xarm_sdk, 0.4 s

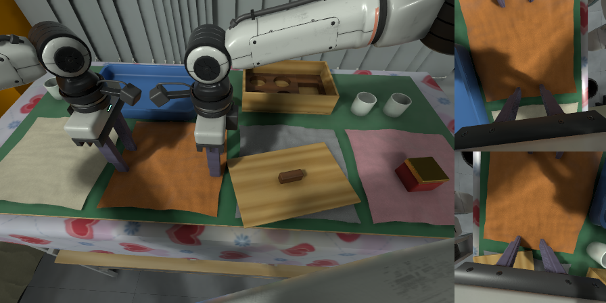R 433 -54 32, 0 0 -100, 96 -27 0, 51. L 490 149 32, 0 0 -100, -96 27 0, 50. Base. Head -12 53. Camera 142 -16 459, 58 -13 -80, -22 -98 0
right.set_servo_cartesian([432.9, -54.2, 32.0, -179.9, 0.1, 74.4])
right.set_gripper_position(336)
left.set_servo_cartesian([490.3, 148.7, 32.3, -180.0, 0.0, -105.7])
left.set_gripper_position(329)
base.move(0.0, 0.0, 0.0)
head.move(-12.4, 53.3)

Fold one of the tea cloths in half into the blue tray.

right.set_servo_cartesian([432.9, -54.2, 27.9, -179.9, 0.1, 74.4])
left.set_servo_cartesian([490.2, 148.8, 26.7, -179.9, 0.0, -105.7])
base.move(0.1, 0.1, 0.0)
